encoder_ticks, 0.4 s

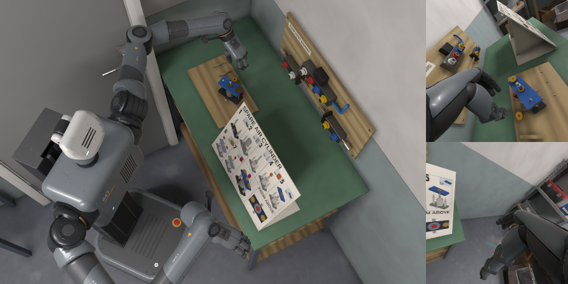R joints 72 46 -59 112 -130 89 -105, 505 3 296, 0 0 -100, 100 0 0, 96, tips 17 -13 122, 29 106 124, 6 107 125, -18 107 121. L joints -54 71 39 75 124 -63 -76, 220 717 163, 1 1 -100, -94 34 0, 39, tips 17 -19 124, 26 -74 125, 6 -75 125, -13 -40 66. Torso joints 732. Camera 621 -265 1745, -20 35 -91, 91 41 -4
2862,2577,1372,3318,569,3065,851,96,17,-13,122,29,106,124,6,107,125,-18,107,121,1438,2856,2491,2899,3462,1331,1187,39,17,-19,124,26,-74,125,6,-75,125,-13,-40,66,732

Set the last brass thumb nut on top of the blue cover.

2863,2575,1372,3316,569,3065,851,96,17,-13,122,29,106,124,6,107,125,-18,107,121,1488,2721,2499,2970,3242,1450,1438,39,17,-19,124,27,-74,125,6,-75,125,-13,-40,66,731
